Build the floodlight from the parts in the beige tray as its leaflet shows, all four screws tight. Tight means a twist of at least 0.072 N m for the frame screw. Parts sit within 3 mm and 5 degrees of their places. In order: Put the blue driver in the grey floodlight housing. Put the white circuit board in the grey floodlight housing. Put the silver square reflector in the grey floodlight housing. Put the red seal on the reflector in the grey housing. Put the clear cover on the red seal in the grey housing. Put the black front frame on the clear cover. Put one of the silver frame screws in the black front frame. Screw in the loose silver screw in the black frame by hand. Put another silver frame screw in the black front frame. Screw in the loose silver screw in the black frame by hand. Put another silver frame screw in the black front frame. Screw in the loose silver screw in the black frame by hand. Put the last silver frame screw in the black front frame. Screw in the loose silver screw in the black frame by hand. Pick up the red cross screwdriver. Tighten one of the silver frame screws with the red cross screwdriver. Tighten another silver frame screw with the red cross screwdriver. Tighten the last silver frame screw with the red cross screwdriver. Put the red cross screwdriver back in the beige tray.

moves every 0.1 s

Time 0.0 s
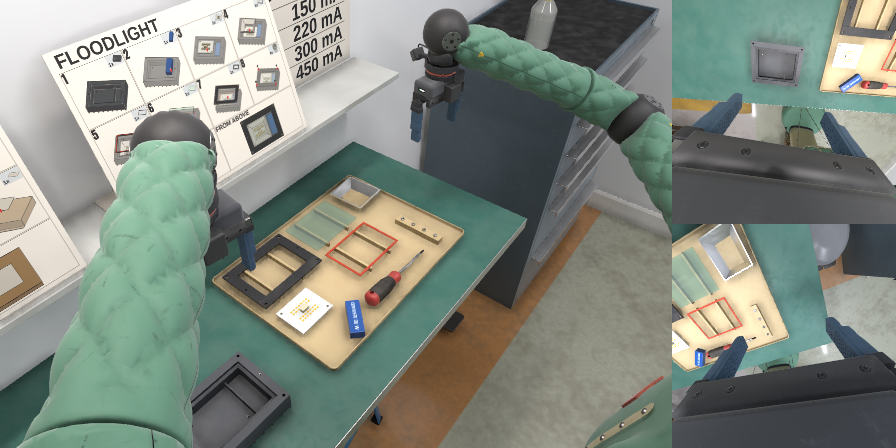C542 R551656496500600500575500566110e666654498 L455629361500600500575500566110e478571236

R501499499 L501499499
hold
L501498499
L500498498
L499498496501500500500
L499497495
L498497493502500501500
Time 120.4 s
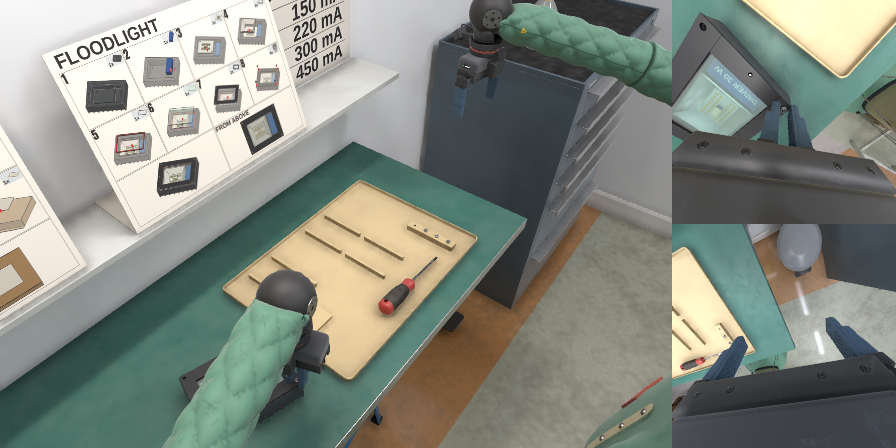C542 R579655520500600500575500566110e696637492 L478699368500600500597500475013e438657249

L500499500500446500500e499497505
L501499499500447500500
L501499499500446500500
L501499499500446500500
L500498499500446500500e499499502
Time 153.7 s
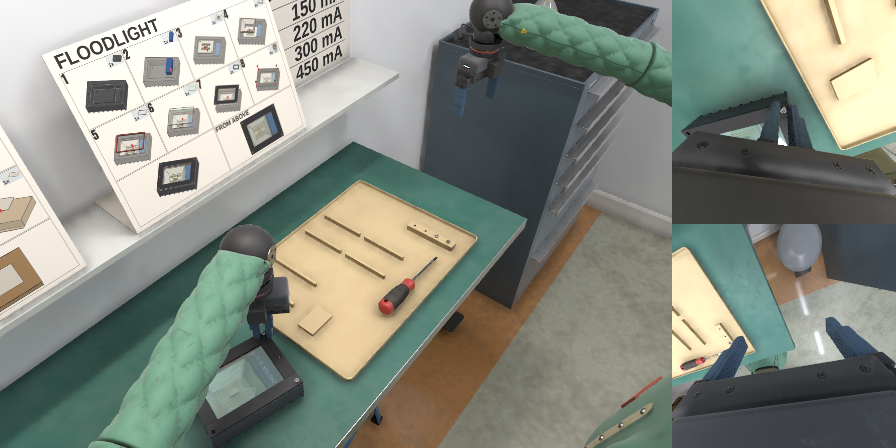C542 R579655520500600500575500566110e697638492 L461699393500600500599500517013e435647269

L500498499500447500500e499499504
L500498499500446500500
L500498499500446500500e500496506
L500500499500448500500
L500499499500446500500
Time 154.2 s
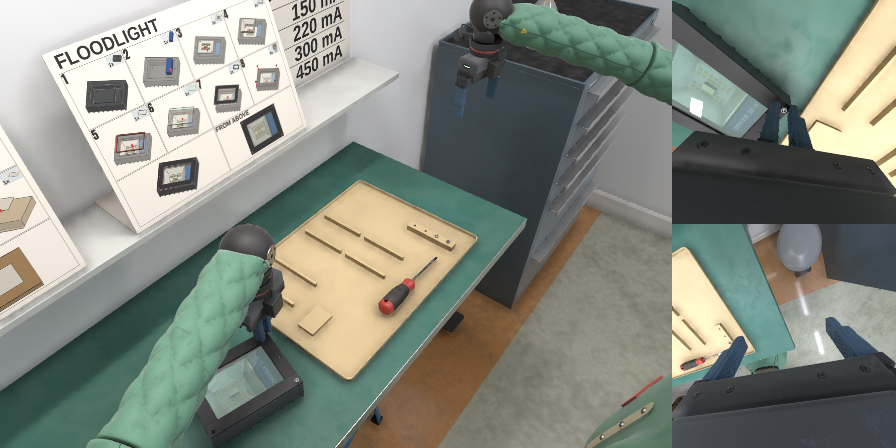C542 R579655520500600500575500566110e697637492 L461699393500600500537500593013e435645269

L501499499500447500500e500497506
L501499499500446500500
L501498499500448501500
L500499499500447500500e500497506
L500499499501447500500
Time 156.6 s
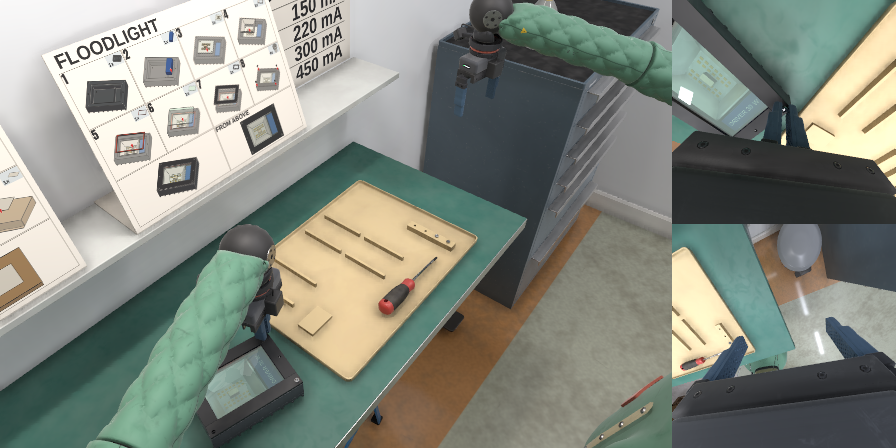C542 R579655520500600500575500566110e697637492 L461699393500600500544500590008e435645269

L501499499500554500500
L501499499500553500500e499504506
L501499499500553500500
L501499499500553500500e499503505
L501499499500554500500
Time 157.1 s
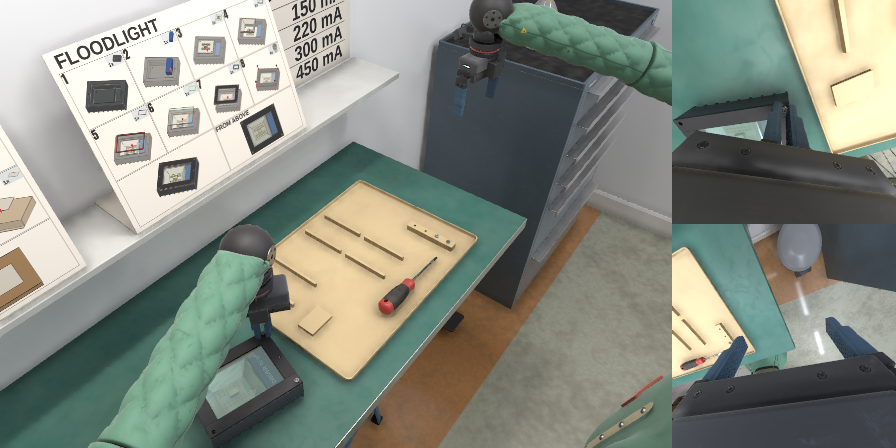C542 R579655520500600500575500566110e697637492 L461699393500600500600500510008e435647269

L501499499500554500500
L501499499500552500500e499504505
L501499499500554500500
L501499499500554500500e499504505
L501499499500552500500
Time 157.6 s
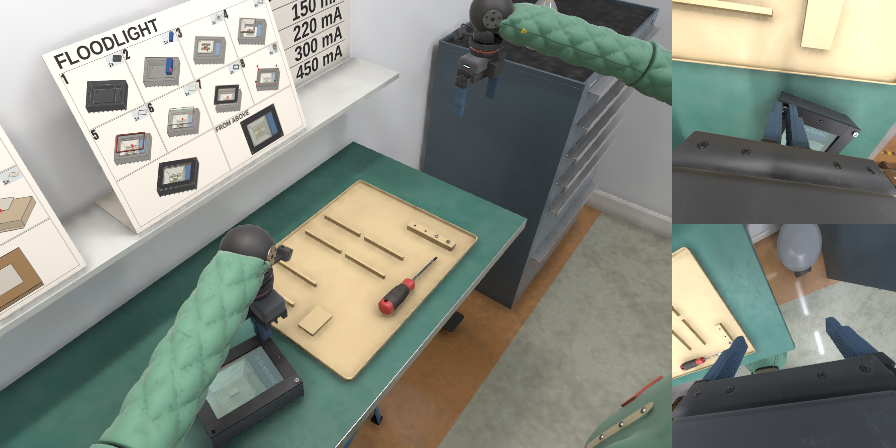C542 R579655520500600500575500566110e697637492 L461699393500600500560500420008e435648269

L501499499500554500500e499504505
L501499499500555500500
L501499499500554500500e499504505
L501499499500553500500
L501499499500554500500e499504505
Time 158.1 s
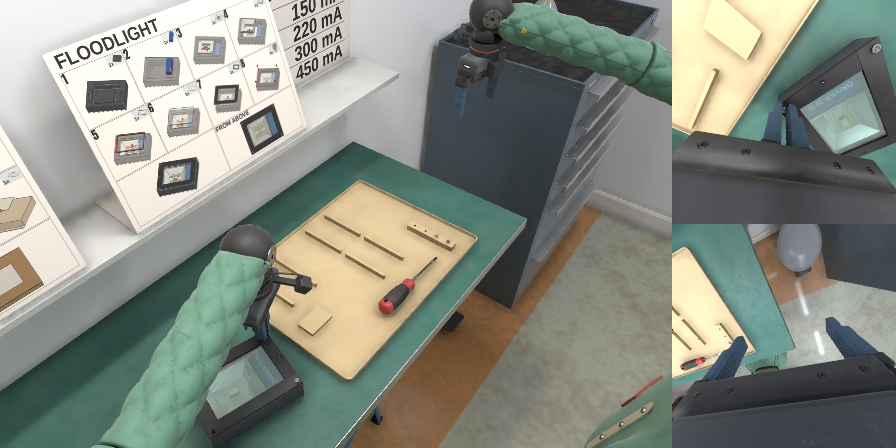C542 R579655520500600500575500566110e697637492 L461699393500600500462500407008e435650269

L501499499500553500500
L501499499500553500500e499504504
L501499499500553500500
L501499499500553500500e499504505
L501499499500547500505
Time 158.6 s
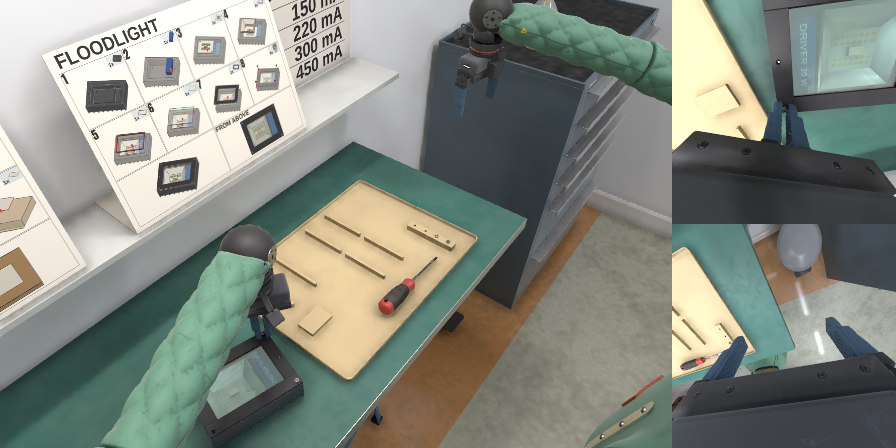C542 R579655520500600500575500566110e697637492 L461699393500600500401500484008e435651269

L501499499500526500500
hold
hold
L500499499500493500500
L500499499500473500500e500498506
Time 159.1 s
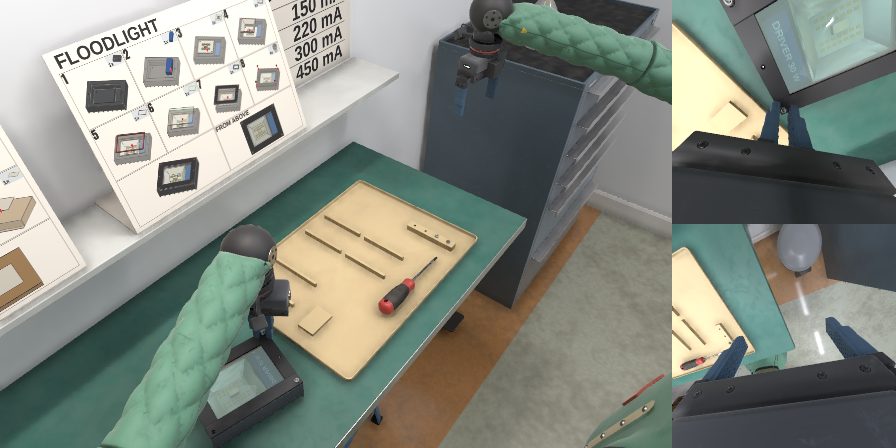C542 R579655520500600500575500566110e697637492 L461699393500600500400500503013e435652269

L500498499500455500500
L500498499500448500500
L500498499500446500500e500497506
L500499499500446500500
L501498499500447500500
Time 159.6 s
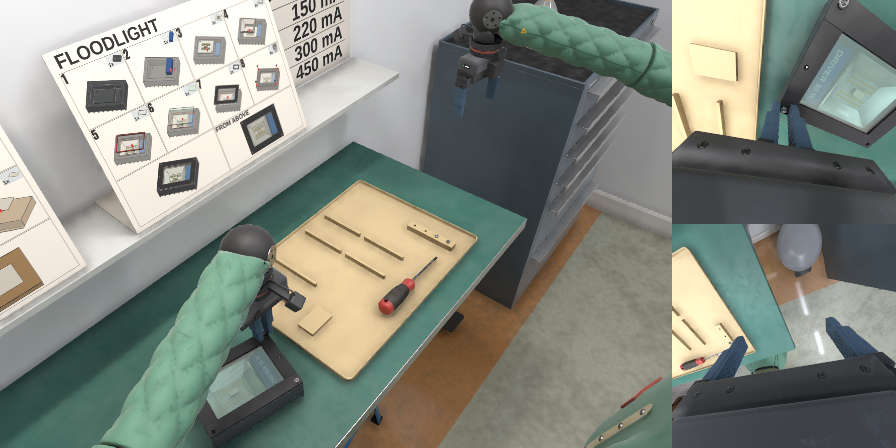C542 R579655520500600500575500566110e696638492 L461699393500600500439500421013e435650269

L501499499500446500500e499499504
L500499499500446500500
L500499499500446500500e499498503
L500500499500447500500
L500498499500447500500e500498505
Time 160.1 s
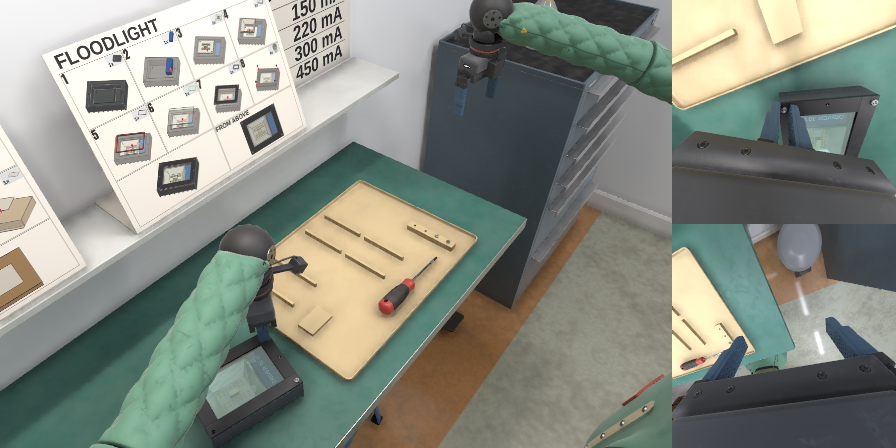C542 R579655520500600500575500566110e697637492 L461699393500600500537500407013e435649269

L501499499500447500500
L501498500500447500500
L500498499500448500500e500496506
L500499499500446500500
L501499499500447500500
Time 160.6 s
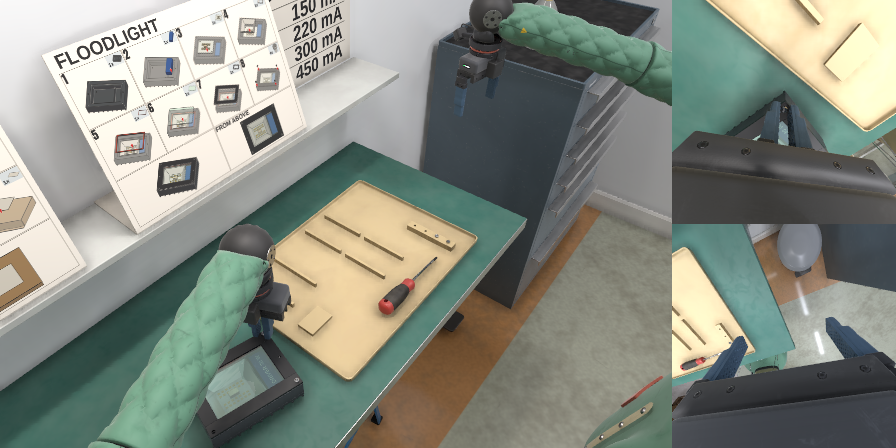C542 R579655520500600500575500566110e697637492 L461699393500600500598500482013e435647269

L501499499500447500500e499500504
L500498499500447500500
L500498499500446500500e500497505
L500499499500447500500
L500498499500446500500
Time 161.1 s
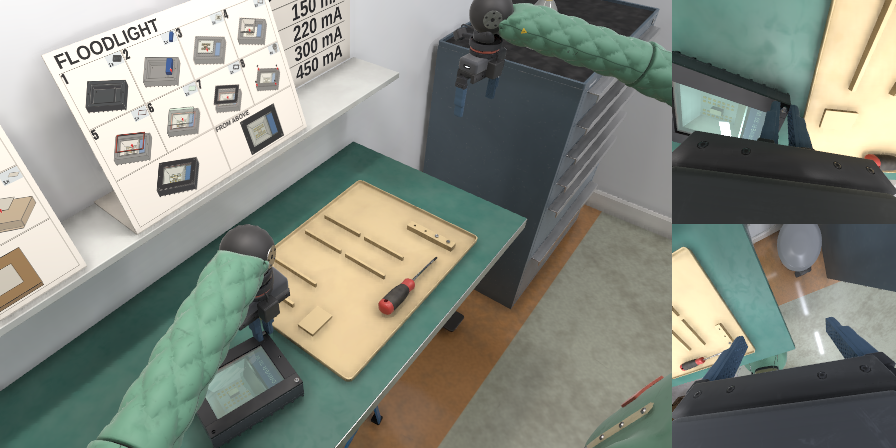C542 R579656520500600500575500566110e697637492 L461699393500600500566500575013e435646269

L501499499500447500500e500496506
L501500499500447500500
L500498499500448500500
L500499499500446500500e499500504
L500499499500447500500
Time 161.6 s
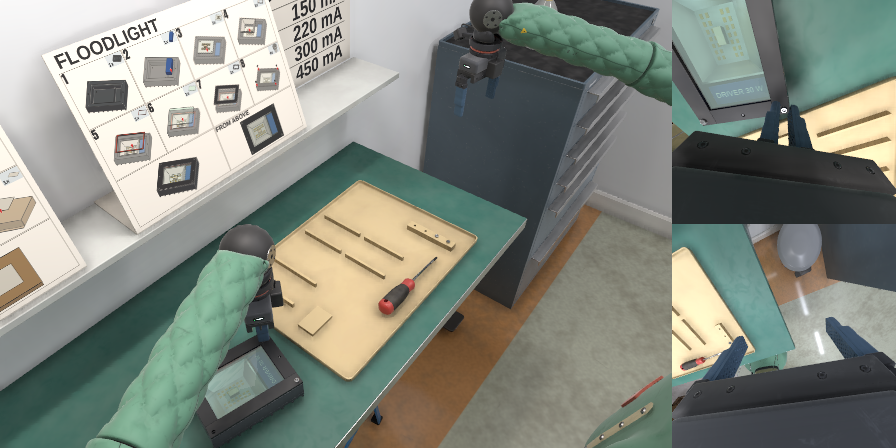C542 R579655520500600500575500566110e697637492 L461699393500600500471500596013e436644269

L501498499500447500500e500496505
L501499499500448500494
L500498499500461501500
L500499499500482501500
hold
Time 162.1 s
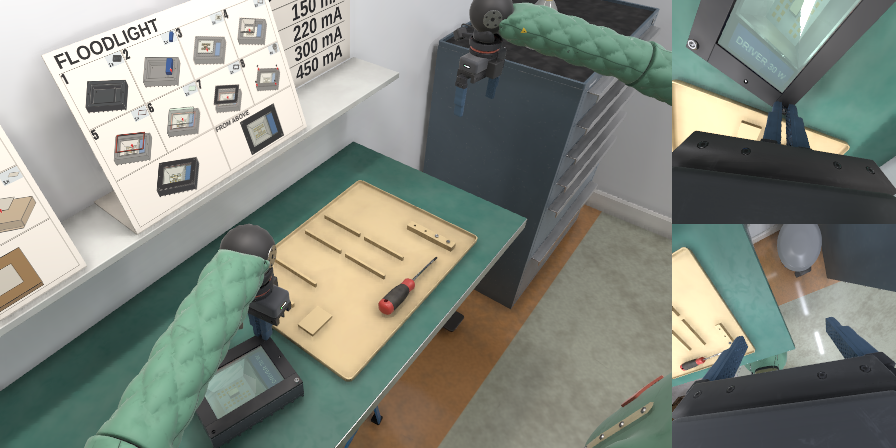C542 R579655520500600500575500566110e697637492 L461699393500600500413500549008e436643269

L501498499500500500500
hold
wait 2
L501498499500504500500
L501498499500523500500
L501498499500543499500e499502505
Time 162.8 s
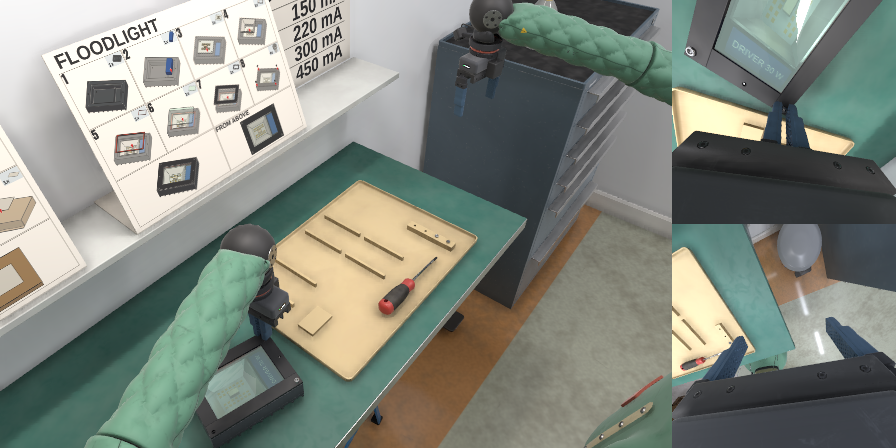C542 R579655520500600500575500566110e697637492 L461699393499600500421500562008e436644269

L501498499500551499500
L500498499500554500500
L500498499500554500500e499504505
L500498499500554500500
L500498499500554500500e499503505
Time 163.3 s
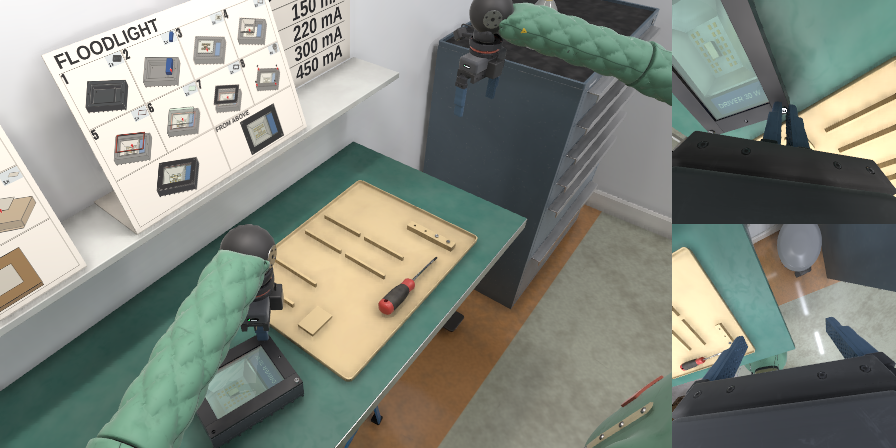C542 R579655520500600500575500566110e697637492 L461699393500600500509500600008e435645269

L500498499500554500500
L500498499500554500500
L500498499500553500500e499504504
L501498499500554500500
L501498499500553500500e499504505
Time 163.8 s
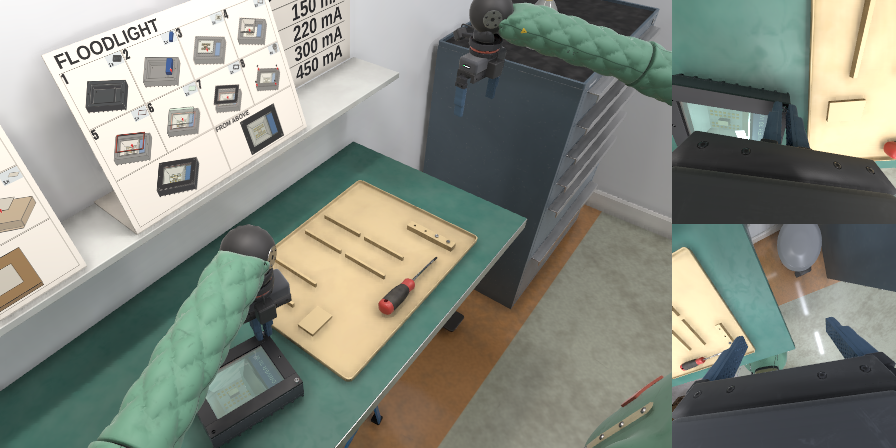C542 R579655520500600500575500566110e697637492 L461699393500600500590500543008e435647269

L501498499500553500500
L501498499500553500500e499503505
L501498499500553500500
L501498499500554500500e499504505
L501498499500554500500
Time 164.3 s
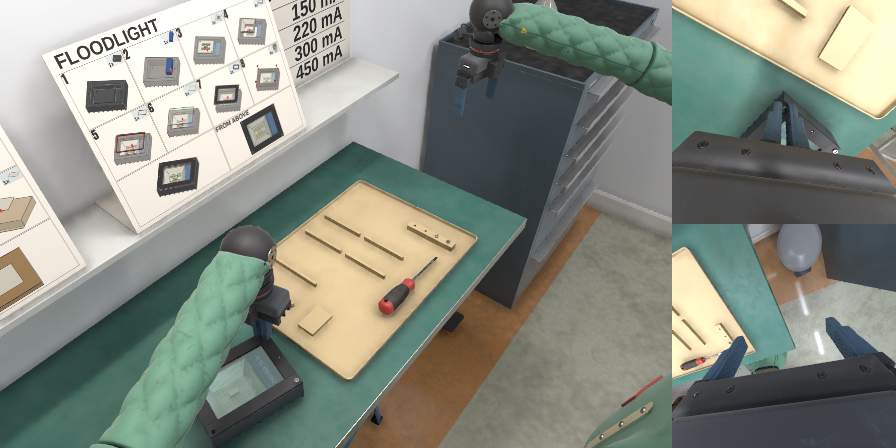C542 R579655520500600500575500566110e697637492 L461699393500600500585500447008e435648269

L501498499500554500500e499503505
L501498499500554500500
L501498499500554500500e499503505
L501498499500554500500
L501498499500553500500e499504505
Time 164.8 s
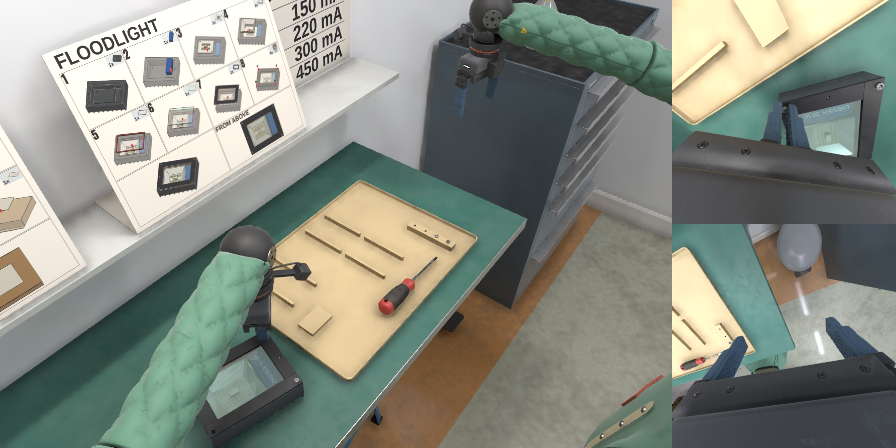C542 R579655520500600500575500566110e697637492 L461699393500600500499500400008e435649269

L501498499500554500500
L501498499500553500500e499503505
L501498499500552500500
L501498499500553500500e499504505
L500498499500554500500
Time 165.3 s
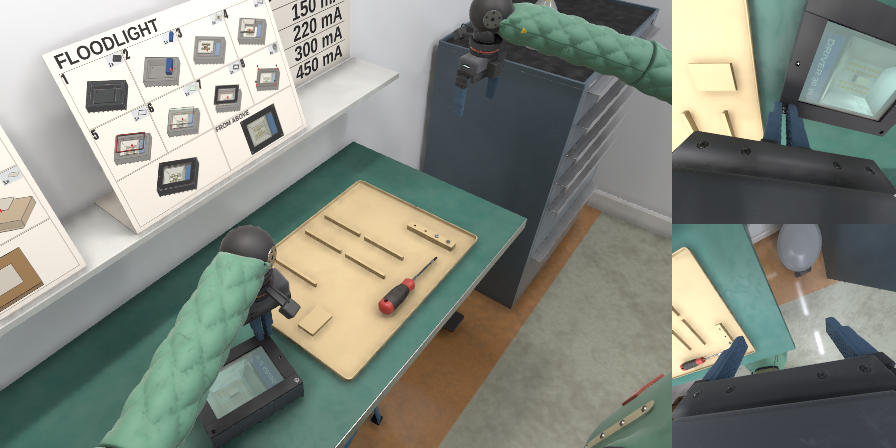C542 R579655520500600500575500566110e697637492 L461699393500600500414500450008e435651269

L500498499500553500500e500502507
L500498499500542500500
L500498499500521500500
L500498499500506500500
hold
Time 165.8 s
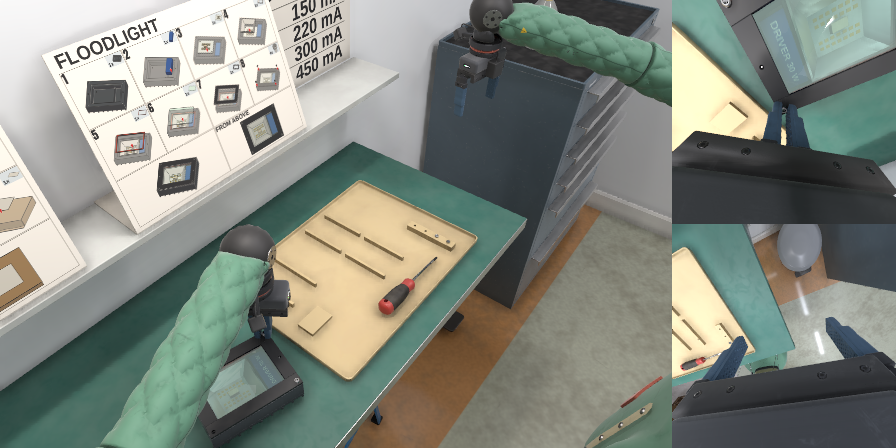C542 R579655520500600500575500566110e697638492 L461699393500600500400500507008e435651269

hold
L500498499500499500514
hold
L500498499500500500500
hold
L501496500
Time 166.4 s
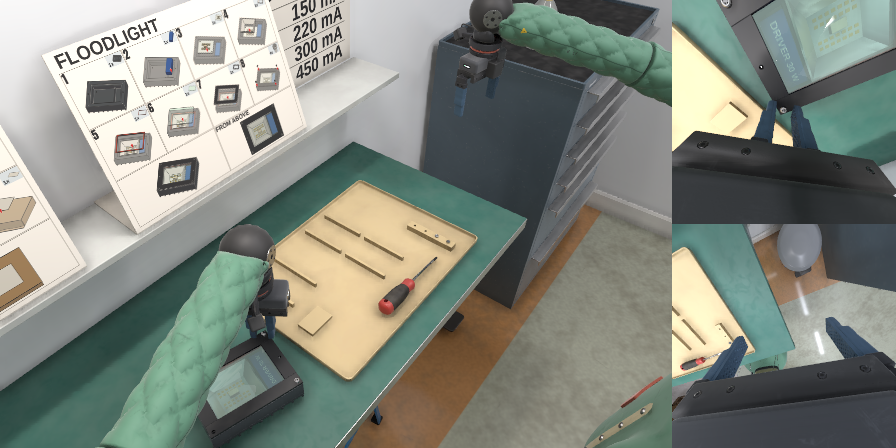C542 R579655520500600500575500566110e697638492 L461699393500600500400500507022e435651269

L502491500
L508487504500495500500
L518486513500485500500
L529487522500474500503e498491535
L540491530500465500500e499489546
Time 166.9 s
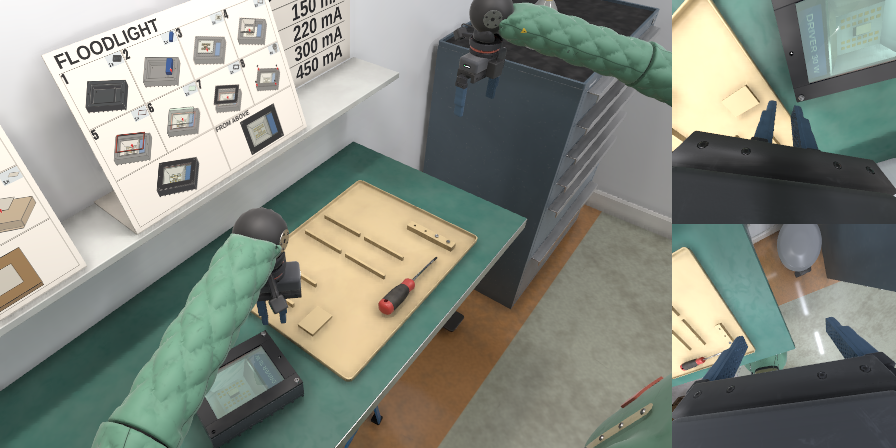C542 R579655520500600500575500566110e697637492 L468694398500600500401500485022e435648277

L548494536500459500500e500490554
L550497538500457500496e503493560
L549498537500458500500e506493560
L549499537500457500500e509493561
L549498537501457500500e512491560
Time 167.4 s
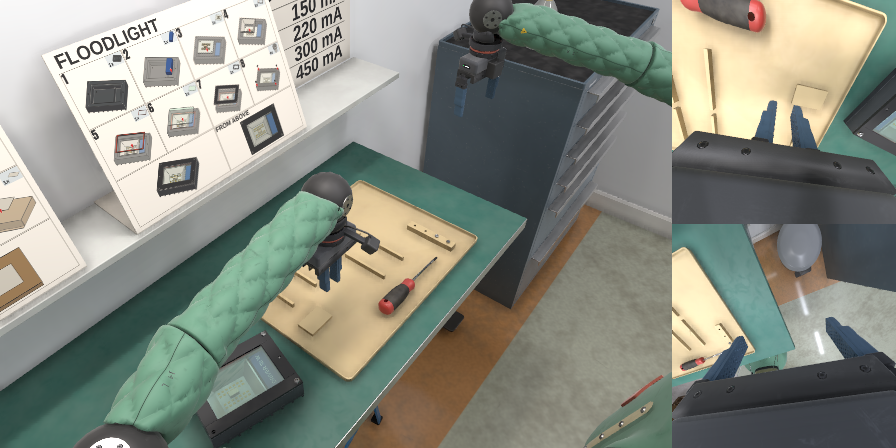C542 R579656520500600500575500566110e697637492 L495692419500600499442499418021e437642307

L550498537501457500500e515492560
L551498537500457500500e519492562
L552499538500455500500e523492563
L552499539501455500500e526489560
L551499539501455500500e529491559
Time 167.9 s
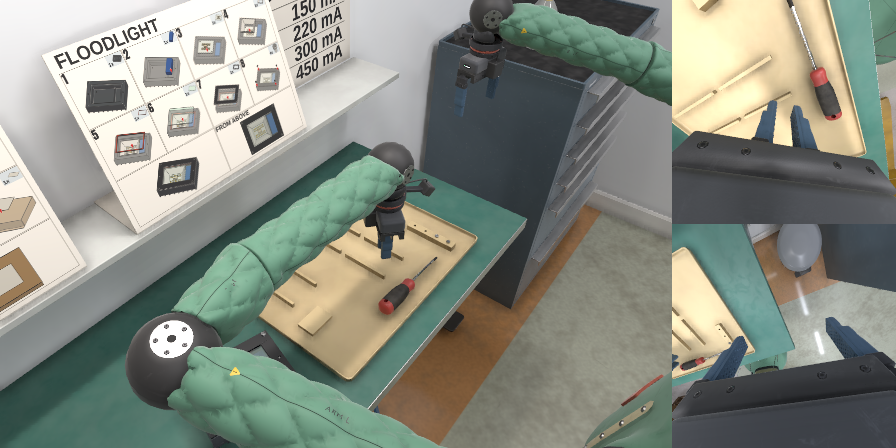C542 R579656520500600500575500566110e697637492 L524693441500600499521499402021e449635339

L550499538501455500500e532492557
L549503536501457500500e533497554
L544508533501460500500e532500548
L536513527501465499500e528503540
L526514519501473499500
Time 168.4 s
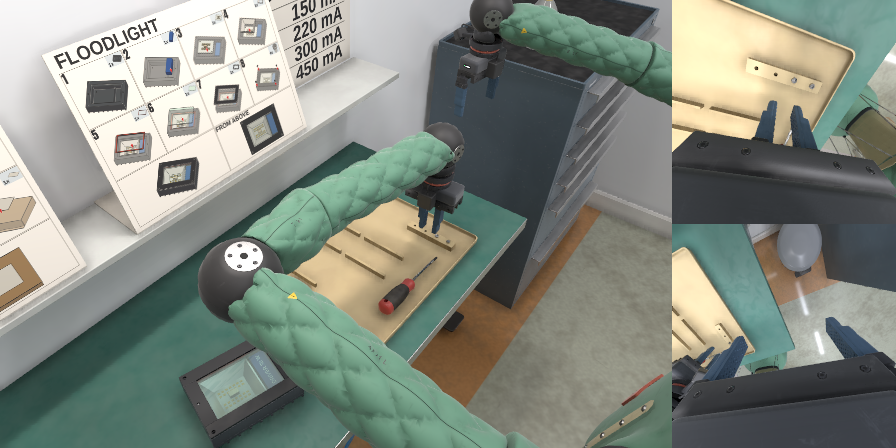C542 R579656520500600500575500566110e696637492 L549696460500600500584500446021e466630365

L516510511501483500500
L509506505500490500500
L504502502
L501500499501499500500
L500498498
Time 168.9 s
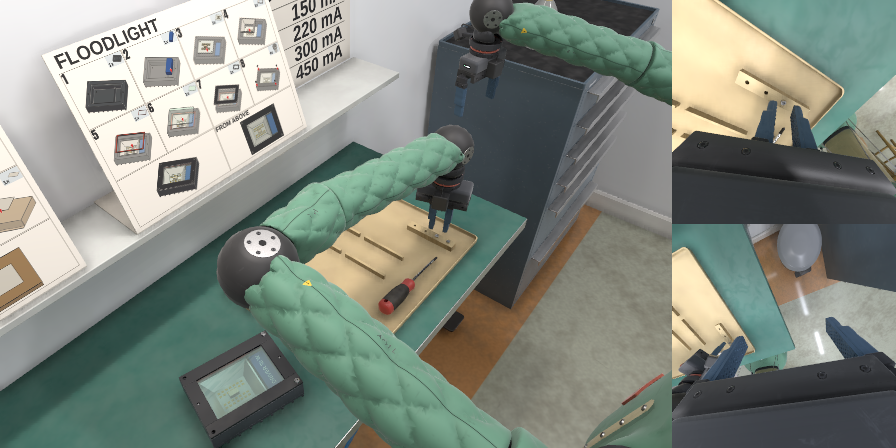C542 R579655520500600500575500566110e696637492 L554700464500600500592500462021e470632371

hold
hold
hold
L499499499
hold
L499498498
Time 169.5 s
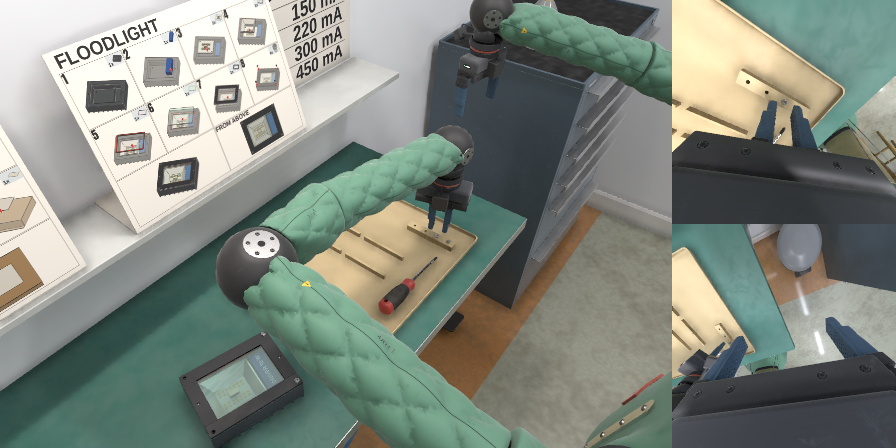C542 R579655520500600500575500566110e696637492 L554700464500600500592500462021e469632370

hold
L500498499
hold
L500501499
L500505499
L500508499
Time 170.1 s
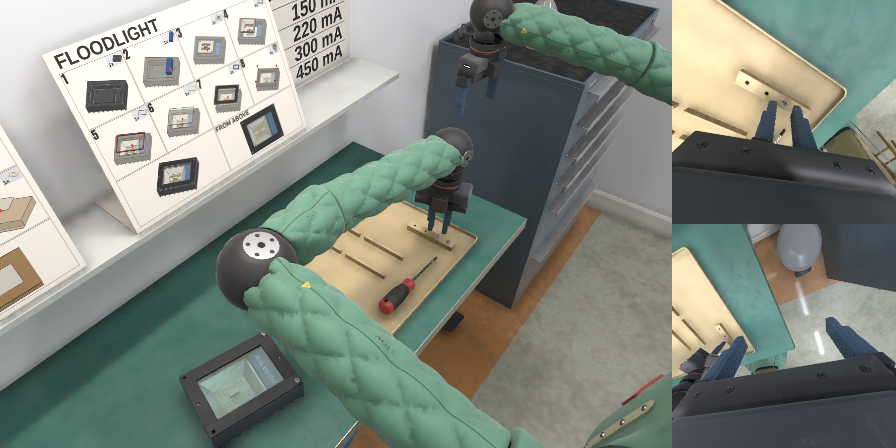C542 R579655520500600500575500566110e696637492 L554702464500600500592500462021e469632370

L500510499
L500510498
L500508498
L500503499
L500500499500500500486
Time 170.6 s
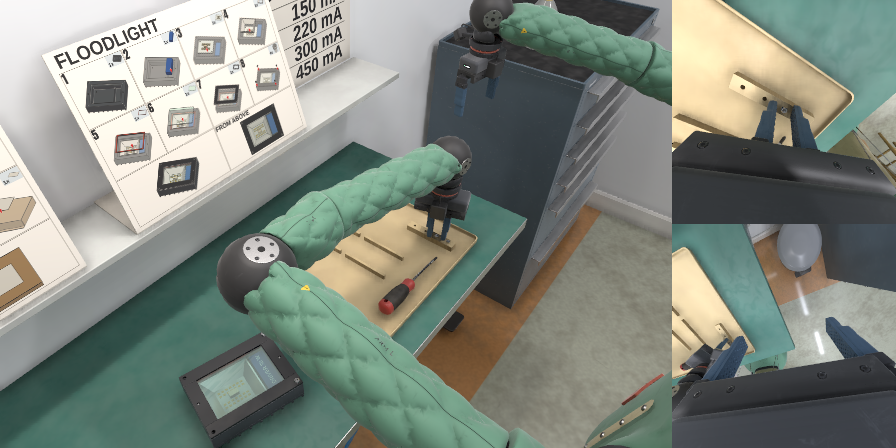C542 R579655520500600500575500566110e696637492 L554706464500600500592500462021e469635371

L500499499
Le502503503
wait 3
L500498498500500500497
hold
hold
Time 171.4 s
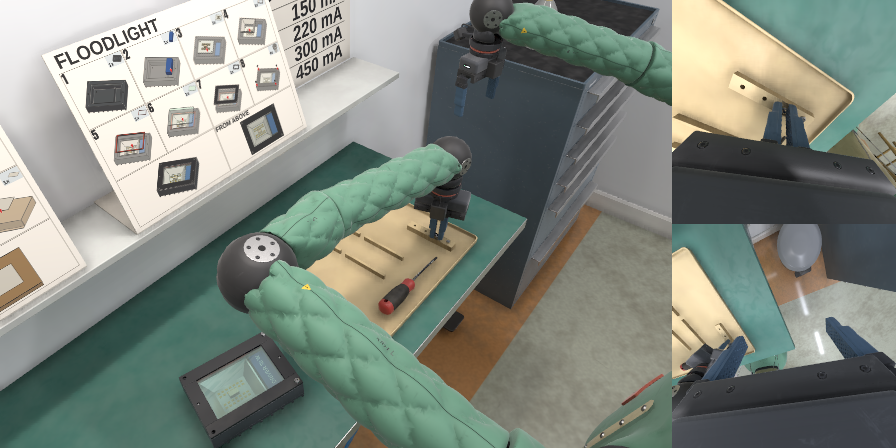C542 R579655520500600500575500566110e696637492 L554707463500600500592500462008e469635371

L500494499
L499489499500499500500
L495482495500494500500
L489476490500489500500e495488490
L480472484500482500500
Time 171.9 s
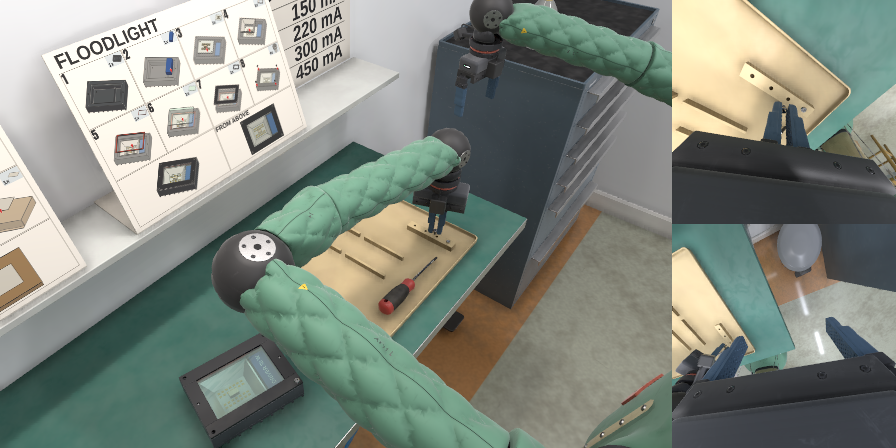C542 R579656520500600500575500566110e696637492 L551700462500600500595500470008e468630368

L472471477500475500500
L462478470500468500500
L454487464500464499500e474492456
L450494461500463500500e474493452
L450497461500463500500e476496451
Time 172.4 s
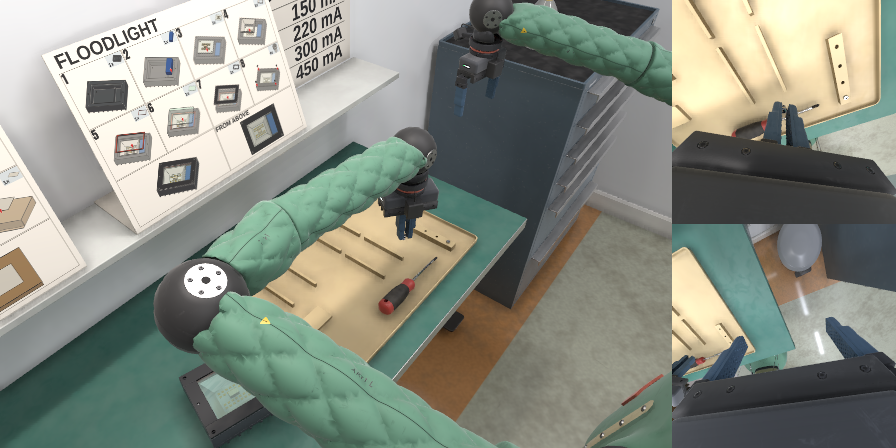C542 R579655520500600500575500566110e696637492 L530691446500600500596500529008e454623345

L450498461500463500500e477500449
L449499460499464500500e479503449
L449498460499464500500e482502449
L451498461500465500500e486502450
L450499461500464500500e488503449
